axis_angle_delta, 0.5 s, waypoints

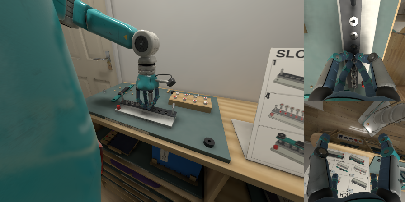R 383 -167 318, 0 0 -100, 0 100 0, 126, tips 0 -73 123, 72 0 123, 0 72 123, -72 0 123. L 316 372 61, 0 0 -100, -26 -97 0, 10, tips 0 12 123, 13 0 123, 0 -11 123, -10 0 122. Base. Head 55 28. Camera 128 75 266, 51 72 -47, 82 -57 0

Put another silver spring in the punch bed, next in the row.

right position: 0.1 0.0 0.0
left position: 0.0 0.0 0.0; rotation: -0.77 0.42 -0.47 0.1; gripper: 1.5; thumb: 0.0 0.3 0.0; index: 0.3 0.0 0.0; middle: 0.0 -0.3 0.0; ring: -0.3 0.0 0.0
base: 0.0 0.0 0.0
head: -0.1 0.0
